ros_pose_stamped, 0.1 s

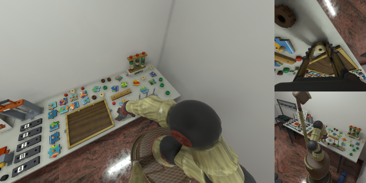R 339 300 29, 14 39 -91, -93 36 1, 43. Base. Head -9 56. Camera 43 182 831, 55 -9 -83, -16 -99 0
pose: {position: {x: 0.3390, y: 0.2998, z: 0.0295}, orientation: {x: -0.552, y: 0.807, z: 0.123, w: 0.174}}
gripper: {position: 0.0426}
base: {forward: 0.0000, left: 0.0000, turn_left: 0.000}
head: {pan: -0.159, tilt: 0.977}

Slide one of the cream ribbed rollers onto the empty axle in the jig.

pose: {position: {x: 0.3398, y: 0.2998, z: 0.0417}, orientation: {x: -0.552, y: 0.807, z: 0.123, w: 0.174}}
gripper: {position: 0.0344}
base: {forward: 0.0000, left: 0.0001, turn_left: 0.000}
